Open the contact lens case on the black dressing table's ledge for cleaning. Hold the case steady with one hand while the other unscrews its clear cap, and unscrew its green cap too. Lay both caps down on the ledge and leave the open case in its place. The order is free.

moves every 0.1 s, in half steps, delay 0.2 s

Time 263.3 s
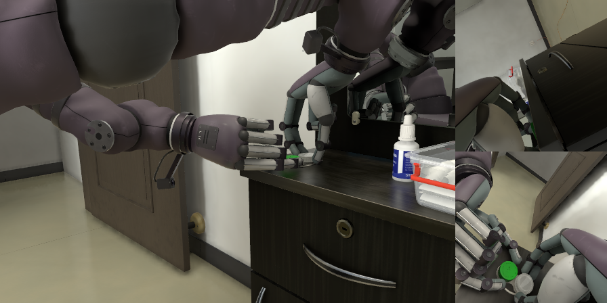C512 R532538413497600498451500587026t515521640i523562641m506561641r491532570l478532563e479492335 L523539409592520533466502594017t515482639i515434641m507465580r491468570l478469562e380485417

Rt503531490i498487495m500486493
Rt502527491r500500496l500501497
Ri497486495m499485494r500501496l500501497
Rt503531489i497483494m499483492l500501497
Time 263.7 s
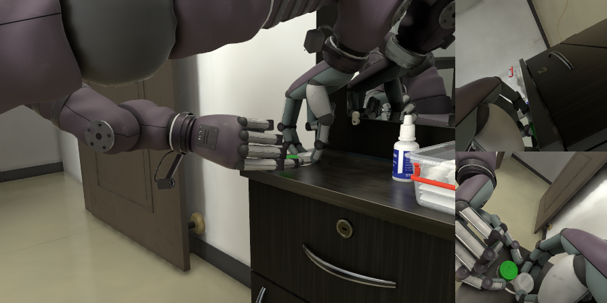C512 R532538413497600497449501586022t516525639i524562640m507561640r491532566l478532560e479492336 L523539409592520533466502594017t515482639i515434641m507465580r491468570l478469562e380485417

Rt503532489r500501497l500501497
Rr500501497l500501497
Rr500501497l500501497
Rr500501497l500501497
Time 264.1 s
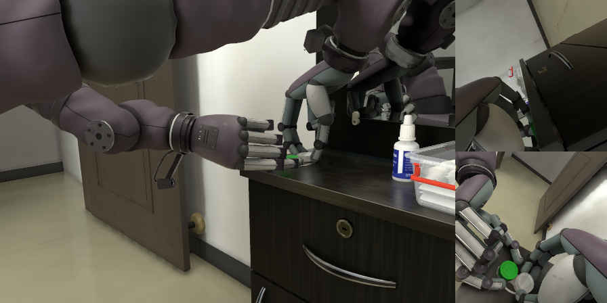C512 R532538413497600497449501586021t516525639i524561640m506560640r491533562l478533556e479492336 L523539409592520533466502594017t515482639i515434641m507465580r491468570l478469562e380485417

hold
Rr500502498l500501498
hold
hold
hold
